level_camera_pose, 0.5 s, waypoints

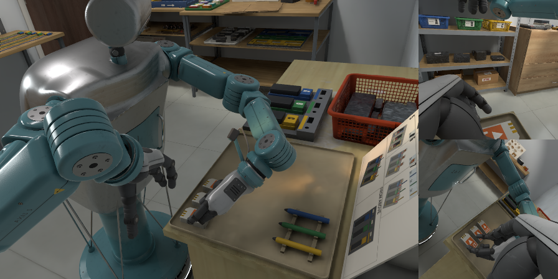R -132 365 389, -1 100 0, 33 0 95, 96, tips 15 -12 123, 21 106 124, 4 106 125. L -74 521 525, -63 71 31, 44 0 90, 29, tips 15 -16 125, 16 -77 125, 6 -44 74. Base. Camera 1317, -5 54 84, 100 9 0
R467591347499600500533500595096t500500500i500500500m500500500 L481630381437571531544500590029t500500500i500500500m500500500 B500500500

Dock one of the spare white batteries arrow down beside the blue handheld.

L482637381437571531544500590020t500493500i500504500m501500500
